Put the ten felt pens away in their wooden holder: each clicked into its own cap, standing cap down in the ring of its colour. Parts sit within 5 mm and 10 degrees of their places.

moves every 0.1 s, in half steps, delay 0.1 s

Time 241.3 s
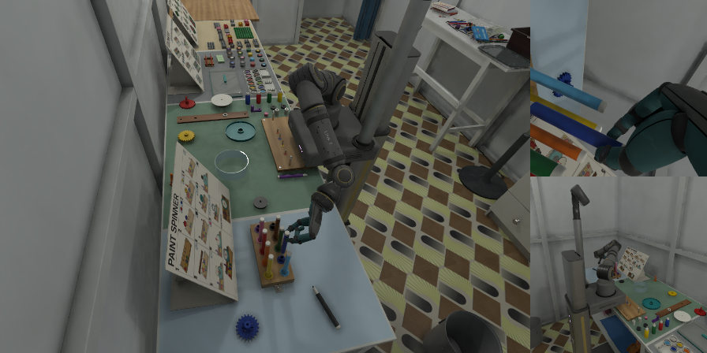C548 R522670352414550489512500401003t514528605i514550605m505537555e535609450

R498498502
hold
R498498502502500500500
R498504500506500496500
R498512500508500494500
R498522500508500494500
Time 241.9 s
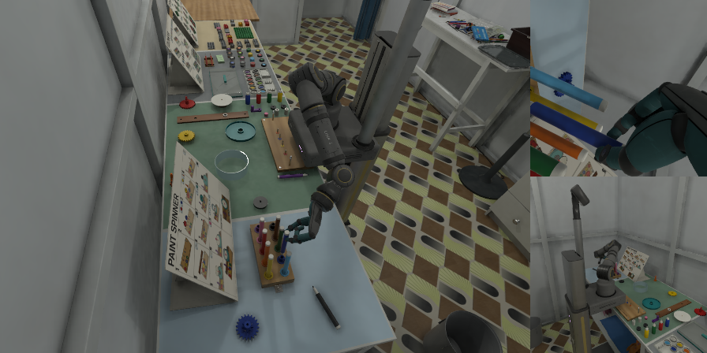C548 R522670352414550490512501401003t514528605i514550605m505537555e535609450

R498528502
R498520502502500498500
hold
R500502502
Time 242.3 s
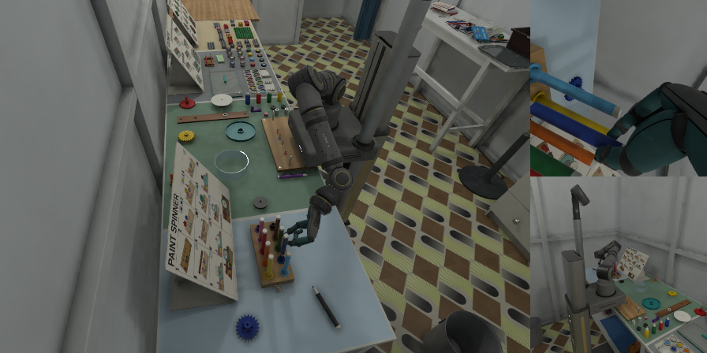C548 R522674352416553492512504401003t514528605i514550605m505537555e534611449

hold
hold
hold
R498510502496500502500t501507498i501493498m500500501
R498522502494500506500t501512496i501489496
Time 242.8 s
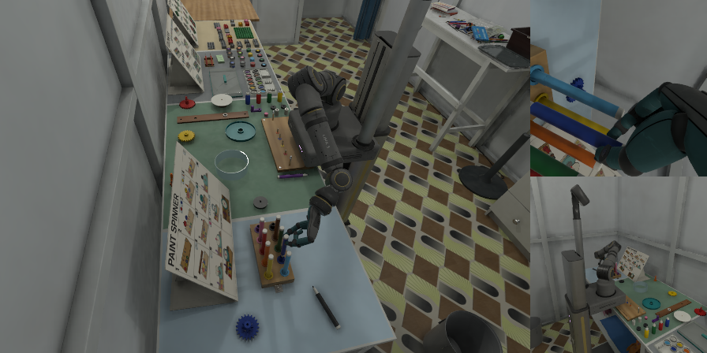C548 R522674352416553492512504401003t514528605i514550605m505537555e534611449

R498528502t501514495i502487495m500500499
R498524500m500501498
R498520500
R500516502
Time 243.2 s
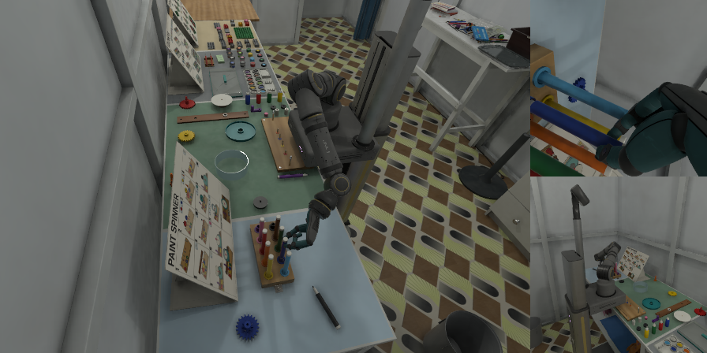C548 R522679352414551490512502401002t515529604i514550605m505538554e535613447

R500514502i502486495m500500499
R500512502t502514495i502485494
R498514502t503517494i503482493
R498516502t504520492i504479491
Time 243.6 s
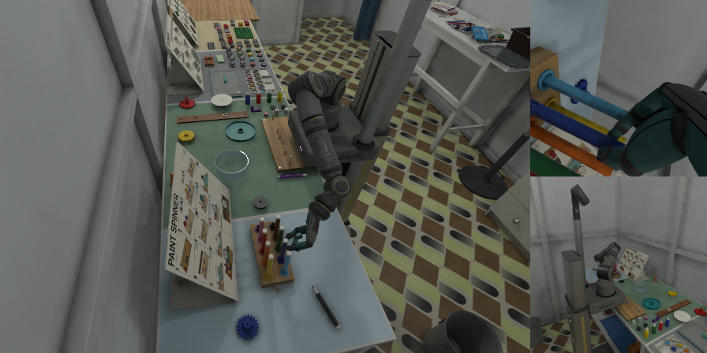C548 R522680352414550490512501401002t513529604i513550605m505538553e535614447

R498518504t505523490i505477489
R496518504t506525488i505474486
R496516504t507528486i506472485
R496514502
